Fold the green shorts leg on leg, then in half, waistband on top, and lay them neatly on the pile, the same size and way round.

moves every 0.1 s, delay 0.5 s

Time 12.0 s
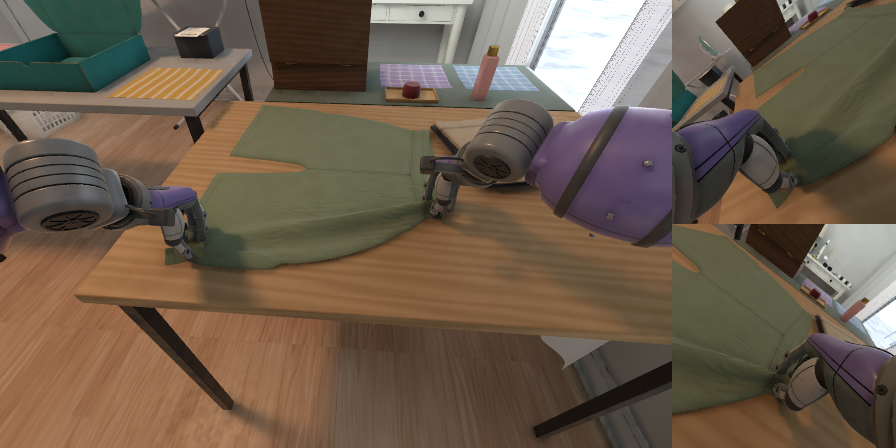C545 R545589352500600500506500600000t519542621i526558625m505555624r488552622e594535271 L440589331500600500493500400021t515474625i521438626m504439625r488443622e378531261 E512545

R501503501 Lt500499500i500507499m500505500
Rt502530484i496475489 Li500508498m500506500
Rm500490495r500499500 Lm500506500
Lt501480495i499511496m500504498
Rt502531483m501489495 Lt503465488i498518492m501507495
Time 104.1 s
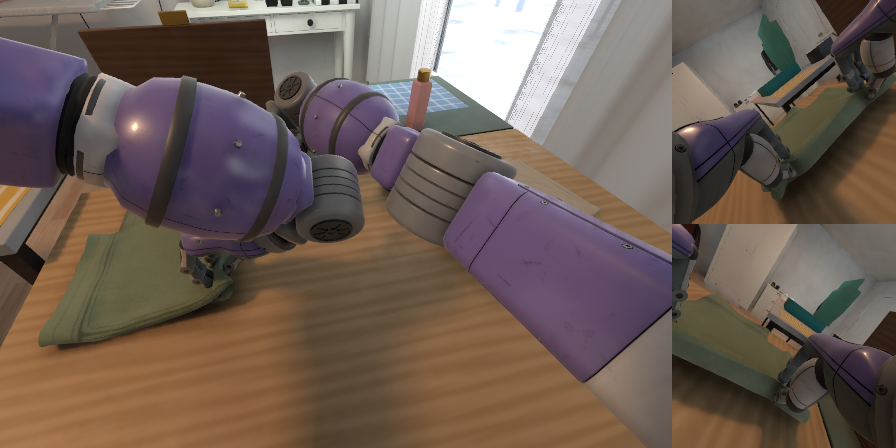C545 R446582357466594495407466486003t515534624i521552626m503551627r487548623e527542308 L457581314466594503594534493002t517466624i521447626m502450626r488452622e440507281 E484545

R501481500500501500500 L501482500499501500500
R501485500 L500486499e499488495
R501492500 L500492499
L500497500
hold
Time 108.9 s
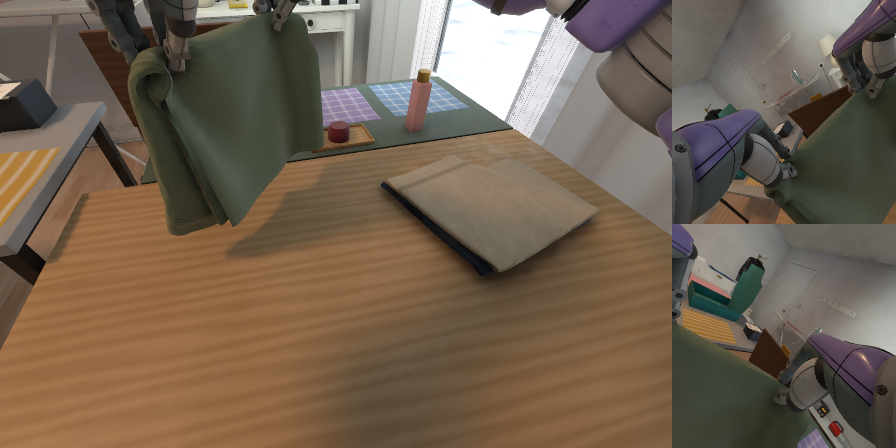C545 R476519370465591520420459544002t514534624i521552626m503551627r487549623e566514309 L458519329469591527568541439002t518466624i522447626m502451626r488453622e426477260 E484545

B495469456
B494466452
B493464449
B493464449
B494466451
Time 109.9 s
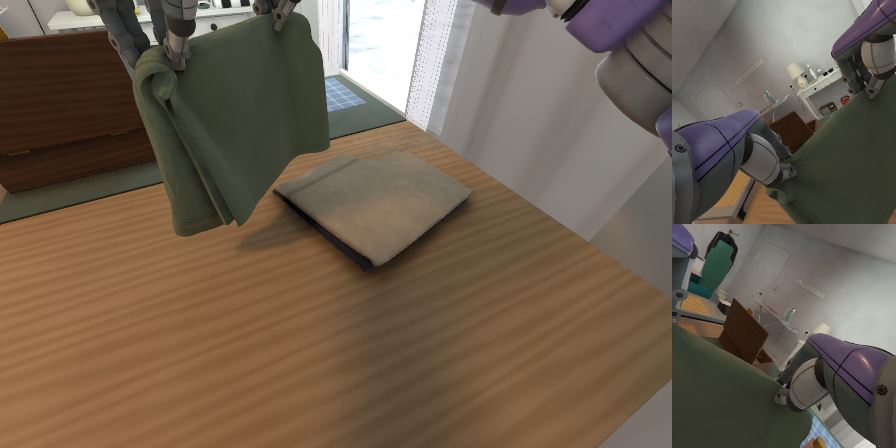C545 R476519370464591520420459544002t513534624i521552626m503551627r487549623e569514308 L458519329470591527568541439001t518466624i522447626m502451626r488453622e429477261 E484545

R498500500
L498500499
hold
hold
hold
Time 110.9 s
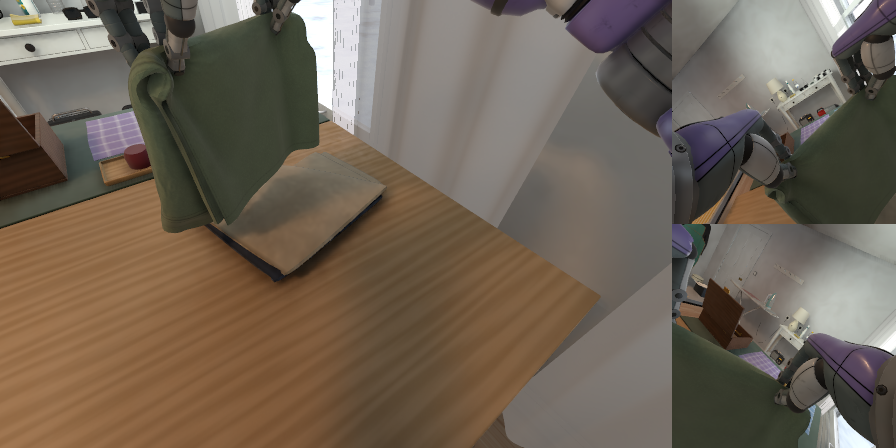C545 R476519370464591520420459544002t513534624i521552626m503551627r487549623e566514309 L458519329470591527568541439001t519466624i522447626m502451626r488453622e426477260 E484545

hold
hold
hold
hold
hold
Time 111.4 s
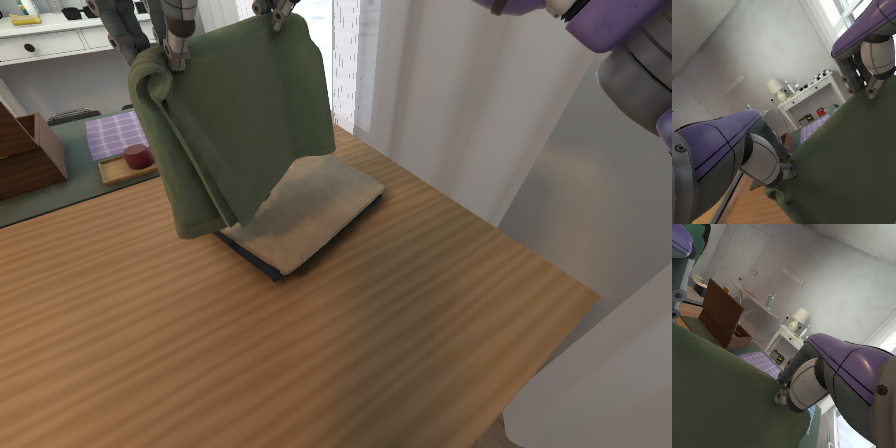C545 R476519370464591520420459544002t513534624i521552626m503551627r487549623e566514309 L458519329470591527568541439001t519466624i522447626m502451626r488453622e426477260 E484545

hold
hold
hold
hold
hold
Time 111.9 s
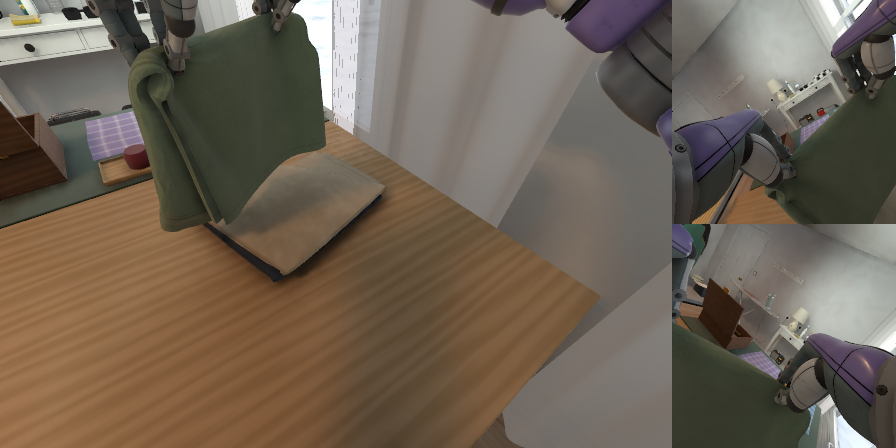C545 R476519370464591520420459544002t513534624i521552626m503551627r487549623e566514309 L458519329470591527568541439001t519466624i522447626m502451626r488453622e426477260 E484545

hold
hold
hold
hold
hold
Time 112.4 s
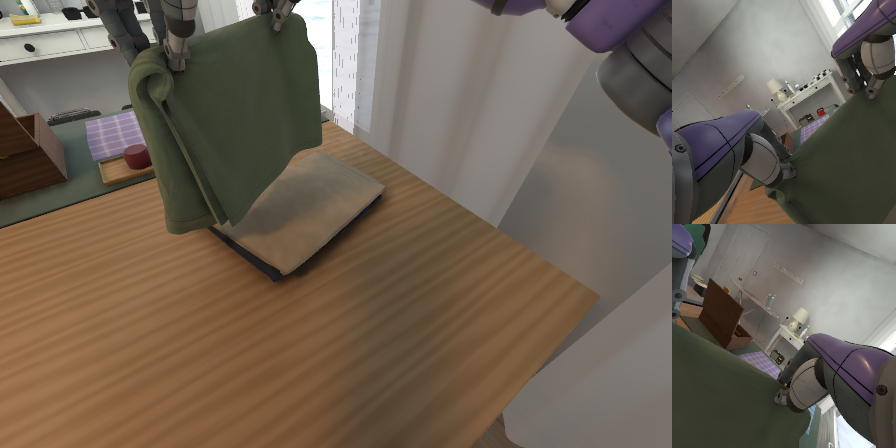C545 R476519370464591520420459544002t513534624i521552626m503551627r487549623e566514309 L458519329470591527568541439001t519466624i522447626m502451626r488453622e426477260 E484545

hold
hold
hold
hold
hold
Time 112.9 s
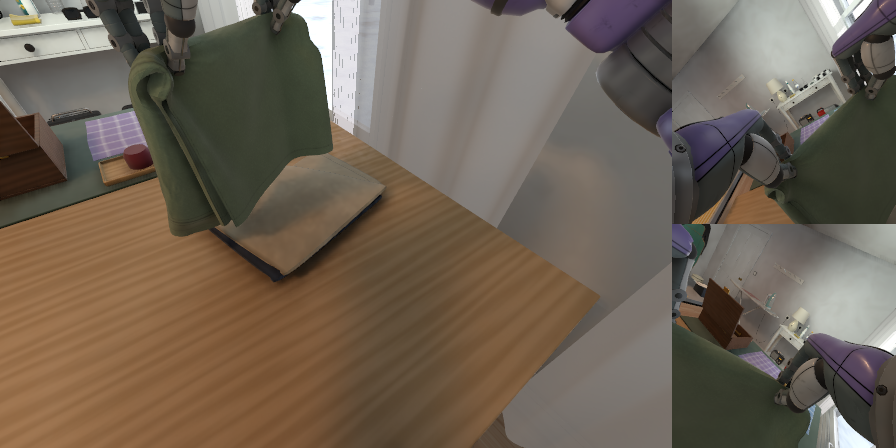C545 R476519370464591520420459544002t513534624i521552626m503551627r487549623e566514309 L458519329470591527568541439001t519466624i522447626m502451626r488453622e426477260 E484545

hold
hold
hold
hold
hold
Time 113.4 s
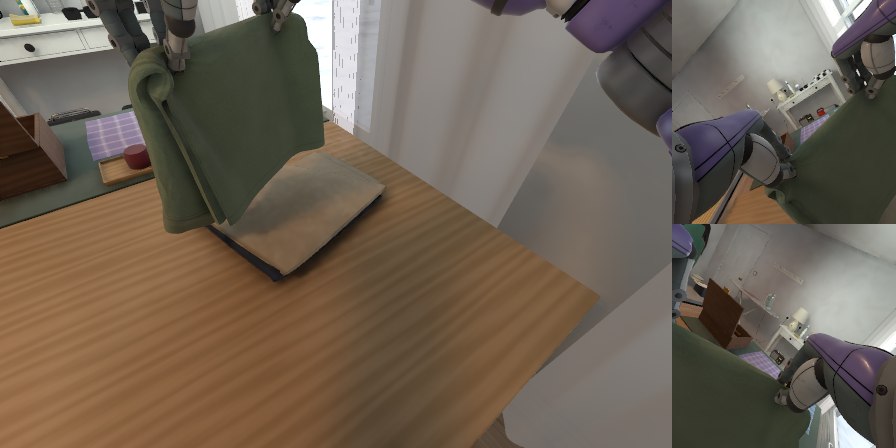C545 R476519370464591520420459544002t513534624i521552626m503551627r487549623e566514309 L458519329470591527568541439001t519466624i522447626m502451626r488453622e426477260 E484545

hold
hold
hold
hold
hold
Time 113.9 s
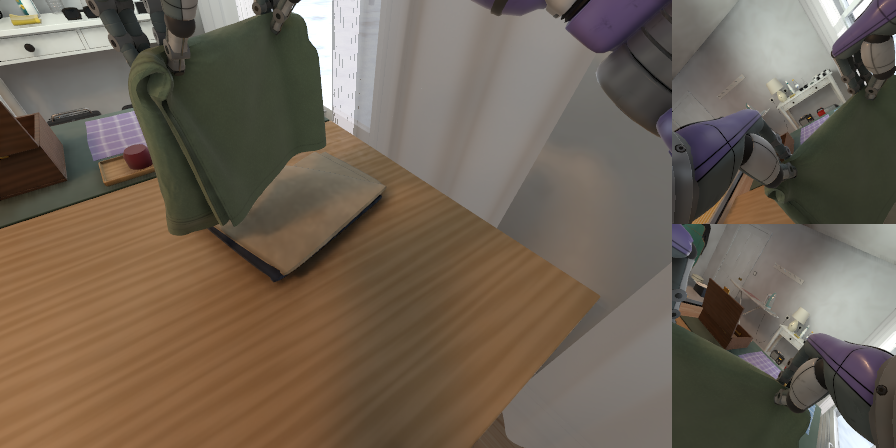C545 R476519370464591520420459544002t513534624i521552626m503551627r487549623e566514309 L458519329470591527568541439001t519466624i522447626m502451626r488453622e426477260 E484545

hold
hold
hold
hold
hold
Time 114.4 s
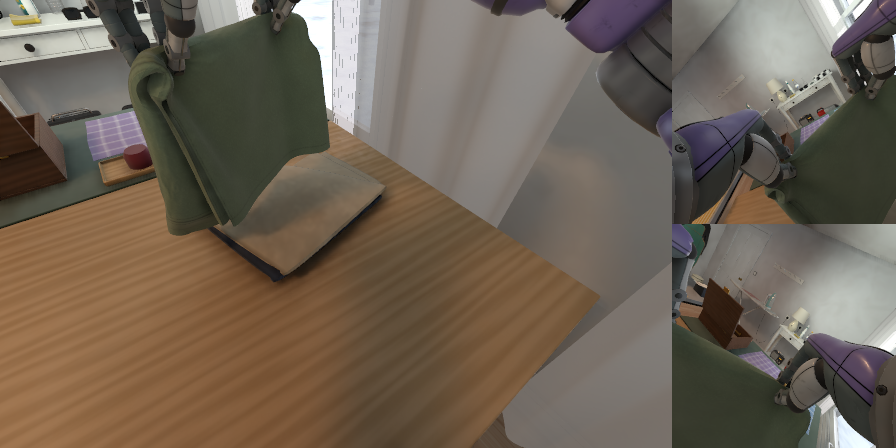C545 R476519370464591520420459544002t513534624i521552626m503551627r487549623e566514309 L458519329470591527568541439001t519466624i522447626m502451626r488453622e426477260 E484545

hold
hold
hold
R499500503 L498501503
R497501506501501501500 L495502507501501501500e495508504
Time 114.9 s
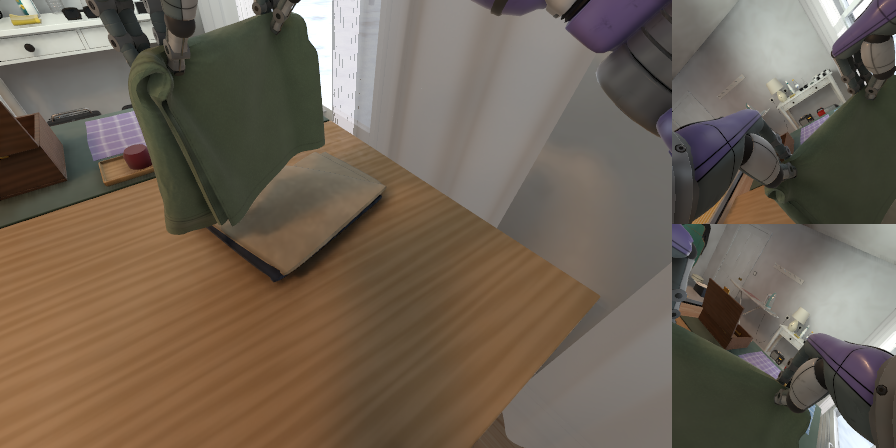C545 R476519370464591520420459544002t513534624i521552626m503551627r487549623e566514309 L458519329470591527568541439001t519466624i522447626m502451626r488453622e426477260 E484545

R496502509501502502500 L493503510501502501500e492512506
R496502510501503502500 L492503512501503501500e492511505
R496502511501503502500 L492502513502503502500e493508503
R495503512501503502500 L491502513502503502500e492511504
R494503514502503502500 L490503515502503502500e491515506
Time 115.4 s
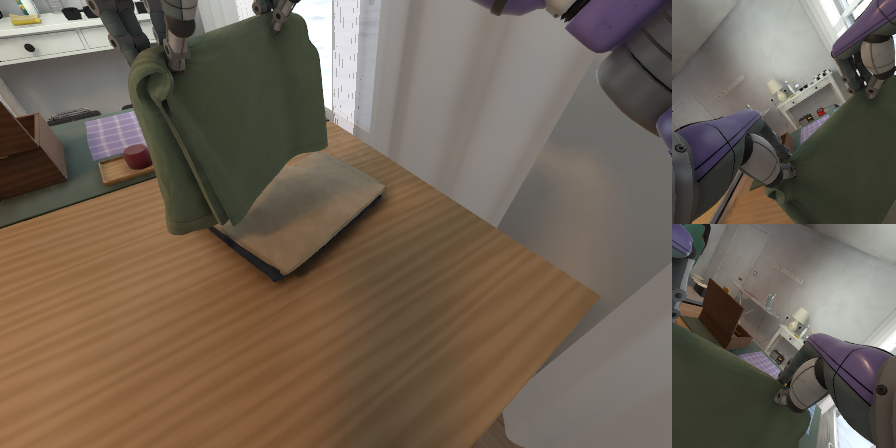C545 R475519371464591520420459544002t513534624i521552626m503551627r487549623e565514309 L457519330470591527568541439001t519466624i522447626m502451626r488453622e425478261 E484545

R494503514502504502500 L489503517502503502500e491513504
R494503515502504502500 L489504517502504502500e492510502
R494504515502504503500 L489504517502504502500e491512503
R493504516502504503500 L487504518503504502500e490516504
R493504516502504503500 L487504519503504502500e491514503
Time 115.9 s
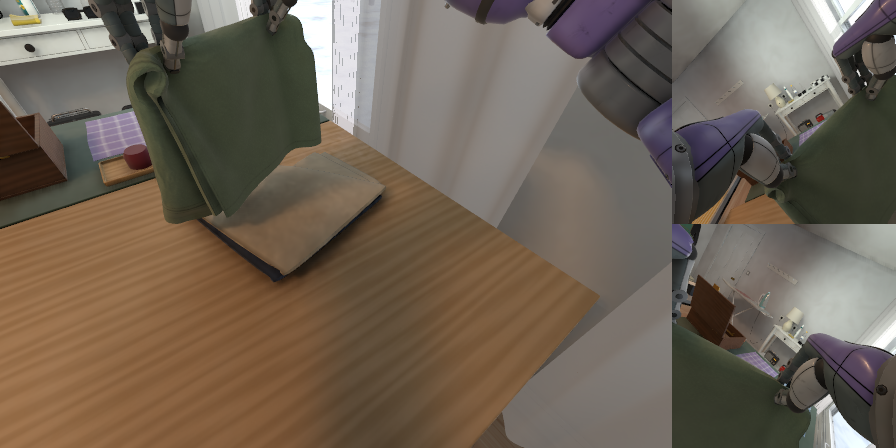C545 R473520376462590523424456547002t513534624i521552626m503551627r487549623e562515310 L453520336469590531564544437001t519465624i522447626m502451626r488453622e421484263 E484545

R493504516502504502500 L488504519503504502500e492512502
R494502516502505503500 L488502519503504502500e493513503
R494503516502505503500 L488504519503504502500e492517504
R493504515502504502500 L488504518502504502500
R493504515502504502500 L488504517502504502500
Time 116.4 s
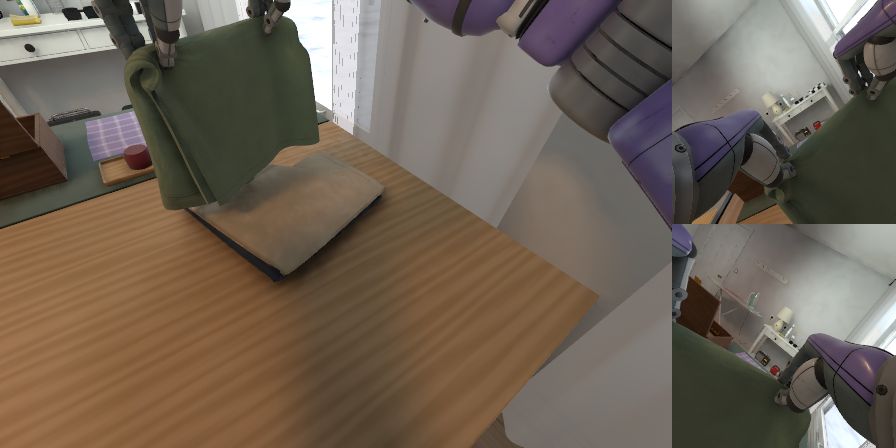C545 R469522384460587529429451551002t513534624i521552626m503551627r487549623e556517311 L447522346467587537558549435001t519465624i522447626m502451626r488453622e417491265 E484545

R493504514502504502500 L489503517503504502500
R494503514502503502500 L490503516503504501500
R495502512502503502500 L490503515502503501500
R495502511502503502500 L491502514502503501500
R496502510502503501500 L492502512502503501500
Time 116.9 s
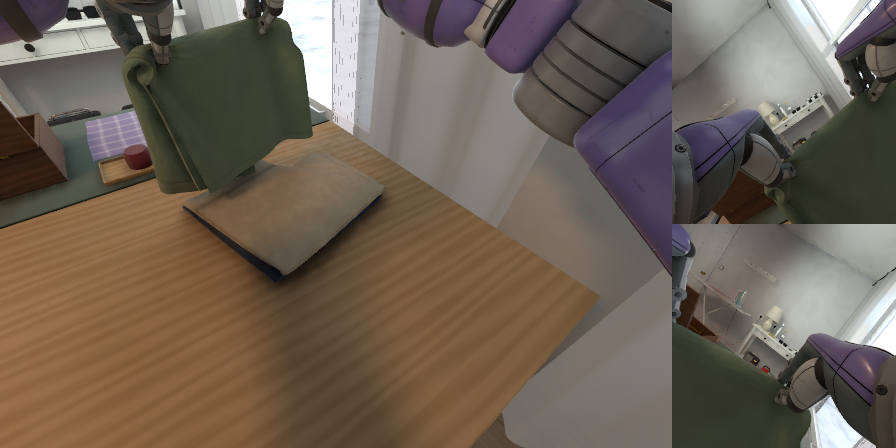C545 R466525393459584534435446554002t512534624i521552626m503551627r487549623e549518312 L440525356467585542551553433001t519465624i522447627m502451626r488453622e413498266 E484545

R496502509502503501500 L493502510502502501500
R497502508 L494502509502502501500
R498501505501501501500
L498500502
hold
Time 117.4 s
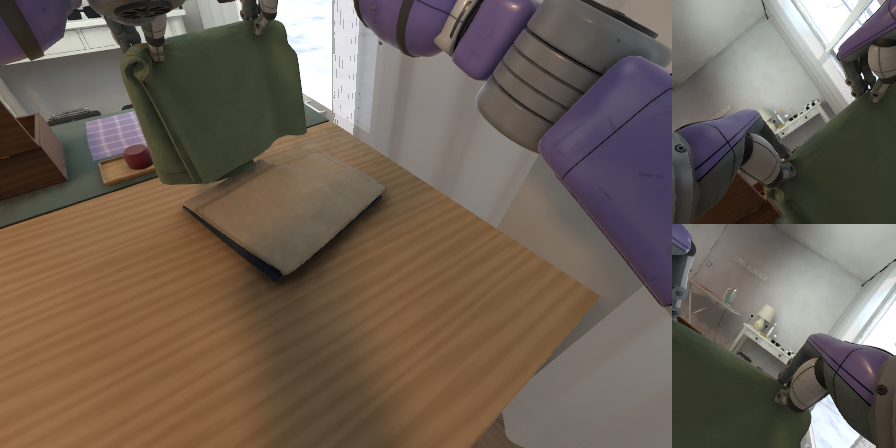C545 R463526399458582539440443556002t512534624i521552626m503551627r487549623e542519312 L435526364468582547546557432001t519465624i522447627m502451626r488453622e412501267 E484545

hold
hold
R502503498 L503502498
R505505497 L505505496e501498500
R507508496 L507508495
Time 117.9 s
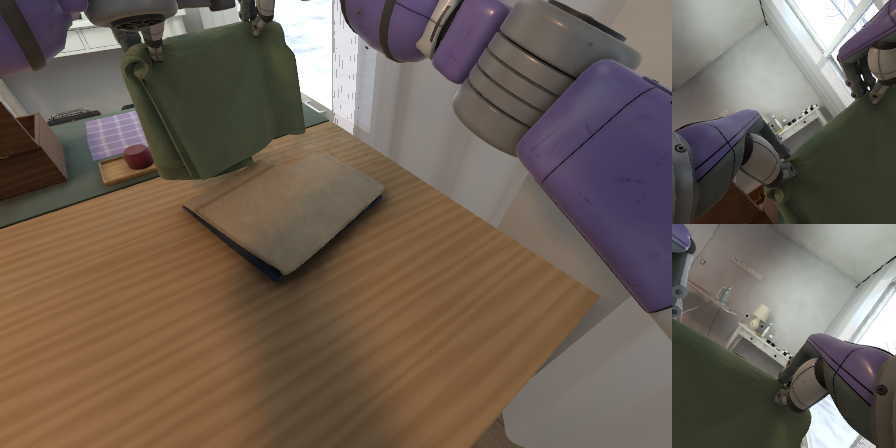C545 R461527402458581541442441556002t512534624i521552626m503551627r487549623e539520311 L433527367468581549544559432001t519465624i522447627m502451626r488453622e412503267 E484545

R508509494 L507509494
R508511493 L508510493
R509511492 L508511492
R510511491 L510512491
R511511491 L511512491
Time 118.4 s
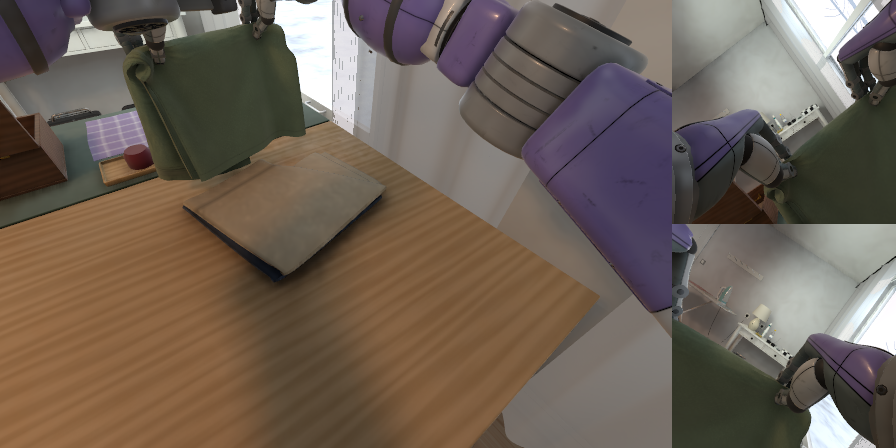C545 R463528401458581542442441556002t512534624i521552626m503551627r487549623e542521312 L434528366468581549544559432001t519465624i522447627m502451626r488453622e412502267 E484545

R512511491e522503499 L512511490
R513512490 L513512489
R513512489 L513512489e505501504
R514512489 L514512489e505499503
R514512489 L514511489
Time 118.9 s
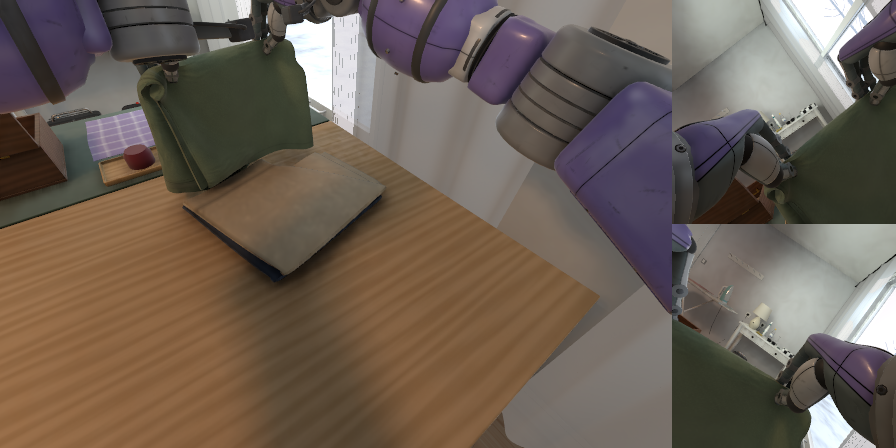C545 R467534397458581542442441556002t512534624i521552626m503551627r487549623e553525312 L439534363468581550544559432001t519465624i522447627m502451626r488453622e412505268 E484545

R514513489 L514512488
R514510489 L513510489
R514511488 L513511488
R513509489 L513509490
R512509490 L513508490
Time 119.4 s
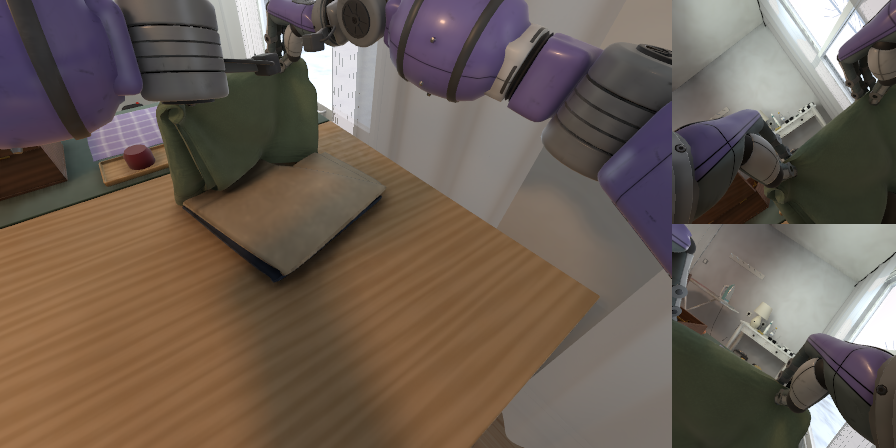C545 R474540392458581542442441556002t512534624i521552626m503551627r487549623e565527310 L446540357468581550544559432001t519465624i522447627m502451626r488453622e413505269 E484545

R511508491 L512507490
R510506492 L510507491
R509506492 L509506492
R509505493 L508505493
hold
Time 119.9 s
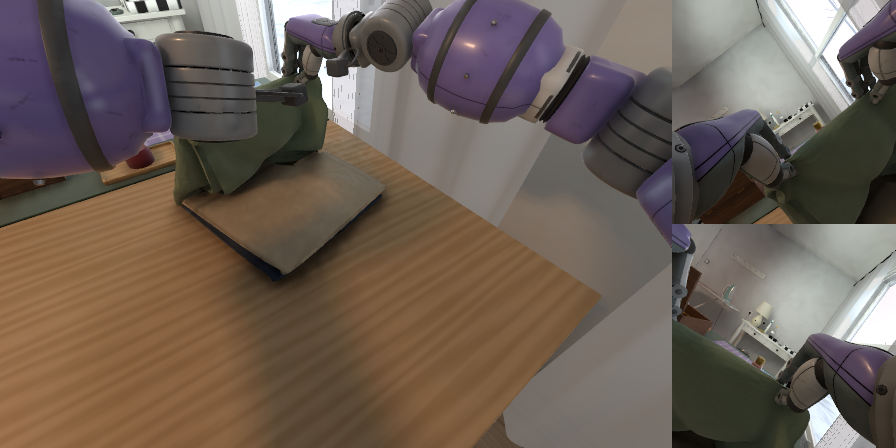C545 R481545386458581542442441556002t512534624i521552626m503551627r487549623e574531308 L453545352468581550544559432001t519465624i522447627m502451626r488453622e416507271 E484545

hold
L500500500
R500500500
hold
hold
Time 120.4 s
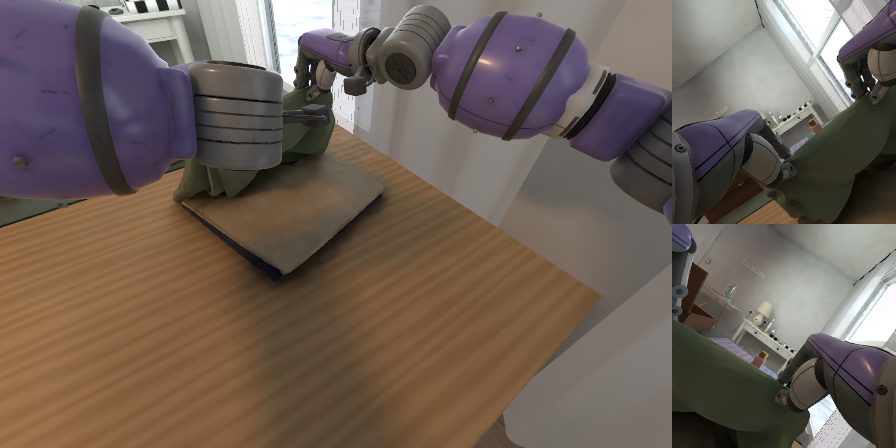C545 R485548382458581542442441556002t512534624i521552626m503551627r487549623e580533305 L457548348468581550544559432001t519465624i522447627m502451626r488453622e417509273 E484545

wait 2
R503502498 L503501497
R506504495 L505504495e505498502
R508506493 L508506493
R509506493 L509507493
R509509493 L510509492
R510509492 L510509492
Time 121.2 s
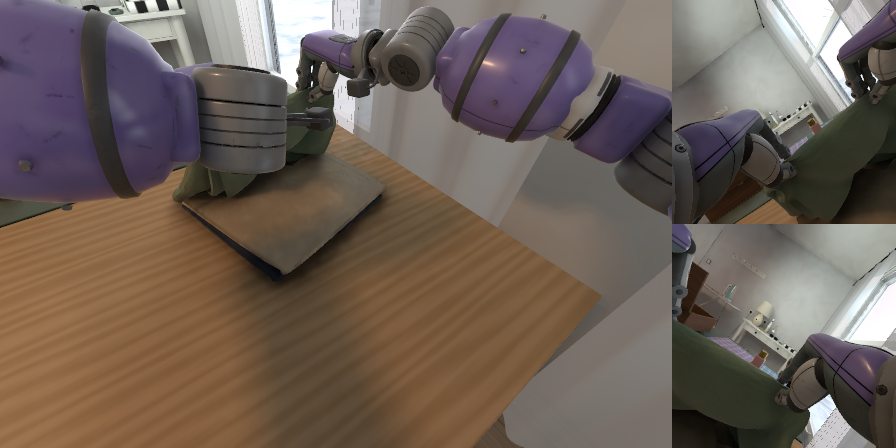C545 R486548382458581541442441556002t512534624i521552626m503551627r487549623e580533305 L458548347468581549544559432001t519465624i522447627m502451626r488453622e418509273 E484545

R511510491500500501500 L511509491501500501500
R512511491 L511510491
R512511491 L511511490
R511511491 L511512490
R511512490501500500500 L512512490
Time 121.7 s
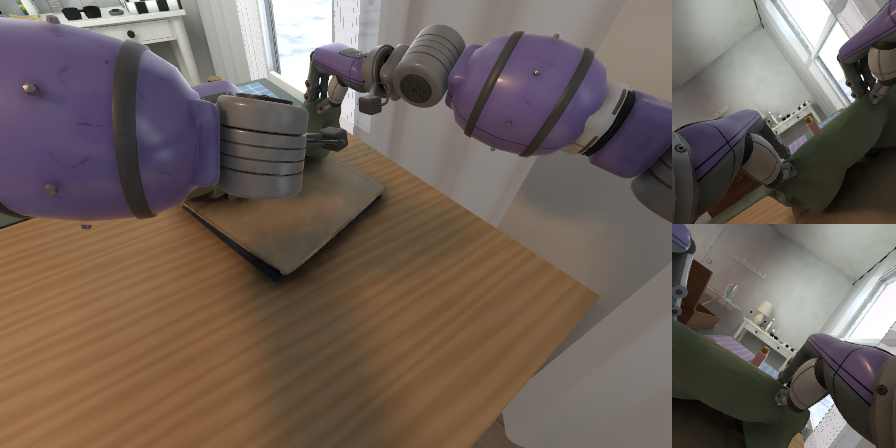C545 R490553379458581541442441556002t512534624i521552626m503551627r487549623e585536302 L462553344468581549544559432001t519465624i522447627m502451626r488453622e420511275 E484545

R512514491 L512513491e512507506
R512515491 L512514491e513506506
R511514491500500501500 L511514491501500501500
R511515491 L510515491
R510515491 L510516491
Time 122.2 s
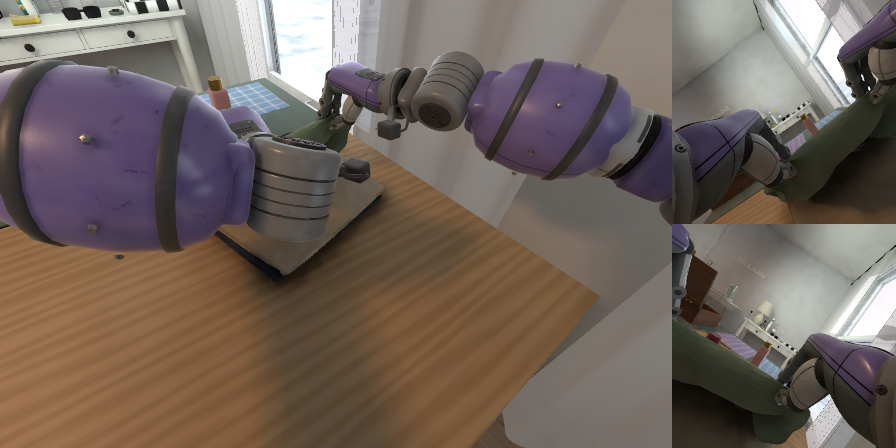C545 R496559374457580542442440556002t512534624i521552626m503551627r487549623e592539298 L468559339468580550544560433001t519465624i522447627m502451626r488453622e425515278 E484545

R509516492501500500500 L510515492
R509516492 L509515492
R509515493500500501500 L509515492501500500500
R509514493 L509515492e512507504
R508514493 L508513493e512502503
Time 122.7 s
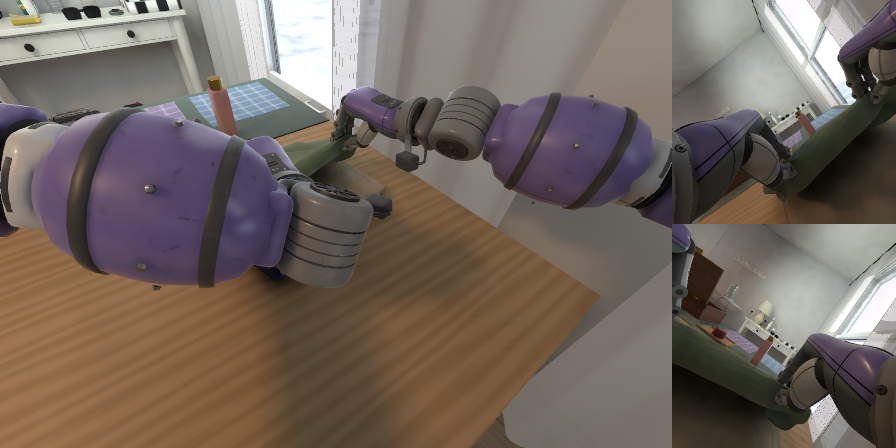C545 R502566369456579542443439555002t512534624i521552626m503551627r487549623e597543293 L473566335467579551543561433001t519465624i522447627m502451626r488453622e430519281 E484545

R508513494 L507511494e513498503
R508511495 L507511494e514497503
R507511495 L507511494e513498503
R506508495 L507508495e511498502
R506508495 L506508495e511499502
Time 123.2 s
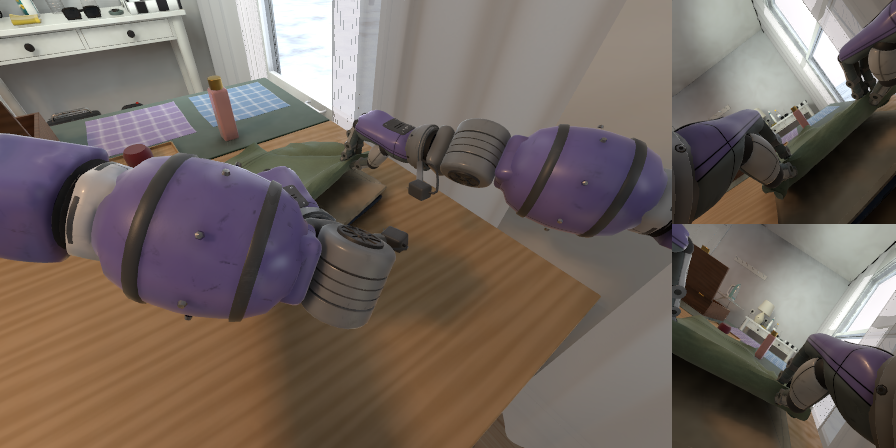C545 R506574365456579543443439555002t512534624i521552626m503551627r487549623e601547288 L478574331467579552543562434001t519465624i522447627m502451626r488453622e436523283 E484545

R505507496 L505508496t502460479e510499502
R504508496 L504507496e508500501
R503504498 L503504498
L501502499
R501503500
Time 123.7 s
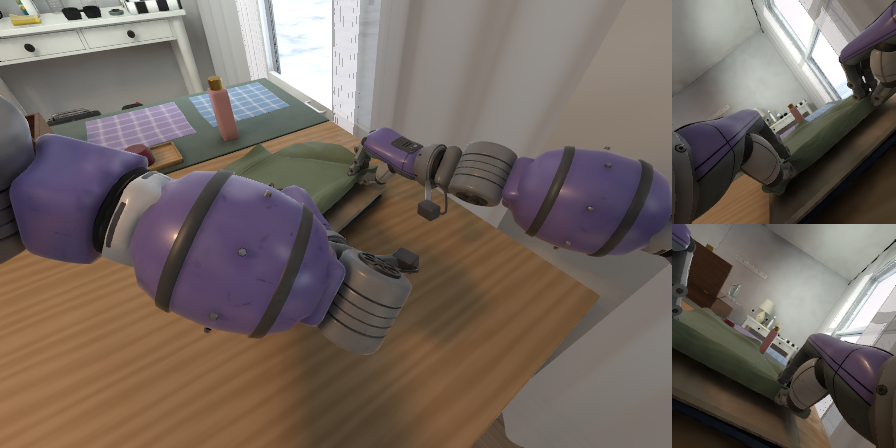C545 R509579363456579543443438555002t512534624i521552626m503551627r487549623e604549285 L481579328467579552543562434001t519465624i522447627m502451626r488453622e442523284 E484545

hold
hold
hold
hold
hold
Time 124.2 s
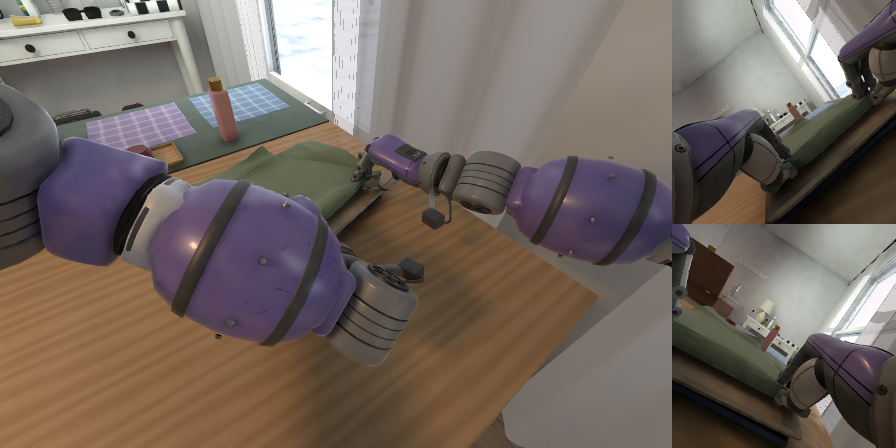C545 R510581362455579543444438555003t512534624i521552626m503551627r487549623e604550283 L482581327467579552543562434001t519465624i522447626m502451626r488453622e444523284 E484545

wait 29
R501500500 L501499499
R502499499 L501498499
R503499499 L502498498e504495500
R503499498 L503498498e505493501
R503499498 L504498497e506494501
R504499497 L504499497e506496500
R504499497 L504499497e507495500
R504501496 L504501496e507496500
R504503497 L504502497e505499501
